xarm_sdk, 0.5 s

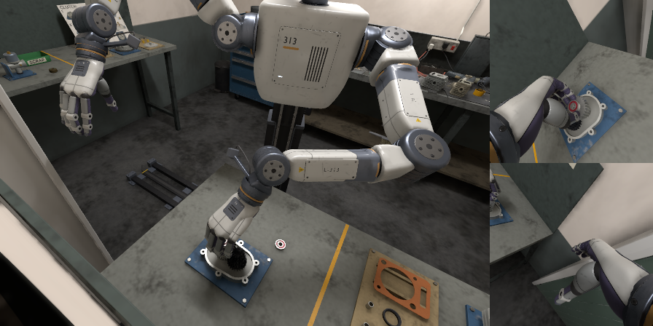R 389 -489 270, 0 0 -100, 100 0 0, 96, tips 15 -12 123, 21 106 124, 4 106 125, -13 107 122, -28 104 102. L 548 -123 92, 0 0 -100, -78 63 0, 23, tips 15 -29 124, 21 -68 125, 4 -67 125, -12 -63 122, -28 -65 109. Base. Camera 843 -54 607, -74 -9 -66, -18 98 7
right.set_servo_cartesian([389.5, -488.8, 270.5, 180.0, 0.0, 90.0])
right.set_gripper_position(850)
right.move_thumb(14.9, -12.0, 123.1)
right.move_index(21.1, 105.6, 124.2)
right.move_middle(3.9, 106.3, 125.3)
right.move_ring(-12.6, 106.7, 121.6)
right.move_little(-28.1, 104.4, 102.2)
left.set_servo_cartesian([547.7, -122.9, 92.0, 179.9, -0.1, -129.2])
left.set_gripper_position(202)
left.move_thumb(15.2, -29.4, 124.0)
left.move_index(21.5, -67.7, 125.0)
left.move_middle(3.8, -66.8, 125.2)
left.move_ring(-12.3, -62.9, 121.8)
left.move_little(-28.1, -64.9, 109.5)
base.move(0.0, 0.0, 0.0)

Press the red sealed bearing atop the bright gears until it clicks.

right.set_servo_cartesian([389.2, -488.9, 270.5, 180.0, 0.0, 90.0])
left.set_servo_cartesian([546.9, -120.8, 101.8, 180.0, 0.0, -128.9])
left.set_gripper_position(265)
left.move_thumb(15.0, -24.5, 124.4)
left.move_index(21.6, -72.2, 125.5)
left.move_middle(3.5, -71.6, 125.5)
left.move_ring(-12.3, -67.0, 121.8)
left.move_little(-28.0, -68.5, 109.4)
base.move(0.0, -0.1, 0.0)
